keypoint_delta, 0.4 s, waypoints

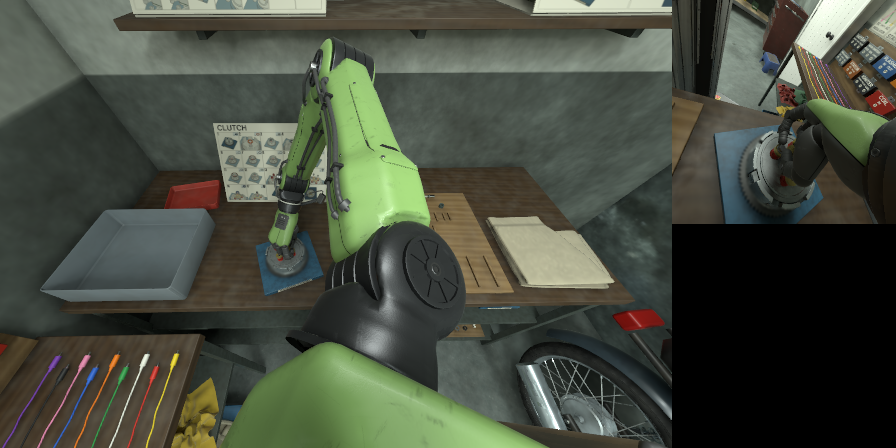R -140 596 361, 0 100 0, -40 0 -92, 0, tips 13 37 107, 25 54 108, 7 45 69, -11 41 61. Base. Head -66 52. Camera 690, 0 79 61, 100 0 0

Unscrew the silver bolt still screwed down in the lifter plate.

R501501501501499503497499495t496498499i503504500m500500499r500500500 B500500500
